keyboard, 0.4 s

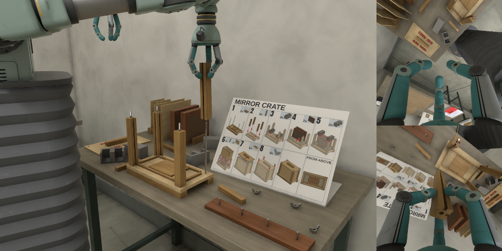R 56 84 936, 0 100 0, -72 0 69, 22, tips 0 -17 144, 18 10 145, -18 10 145. L -312 -41 1192, 0 100 0, 44 0 -90, 34, tips 0 25 147, 22 -13 147, -22 -12 147. Base. Camera 1261, 0 26 97, 100 1 0

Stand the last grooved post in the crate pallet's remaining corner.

R> d3 f44 s5 i2 j1 x15 thumb 0 -1 1
